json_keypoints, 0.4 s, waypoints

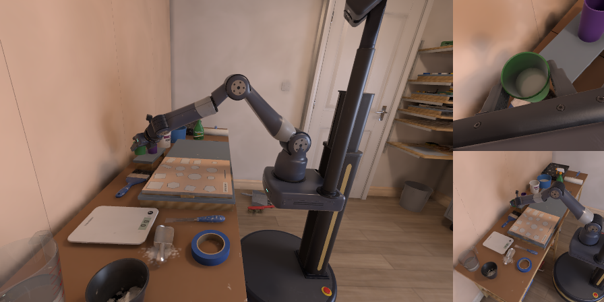R 781 -37 142, 62 -47 -62, -61 -80 0, 54. Base. Camera 410 901 484, -4 -94 -34, -100 2 7
{"arm": {"points": [706.5, 19.9, 216.6, 803.6, -7.6, 141.9, 759.1, -66.1, 141.8]}, "base": [0.0, 0.0, 0.000]}

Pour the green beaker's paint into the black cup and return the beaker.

{"arm": {"points": [690.4, 102.0, 234.3, 790.0, 101.0, 159.0, 765.3, 36.5, 158.8]}, "base": [0.0, -0.2, 0.000]}
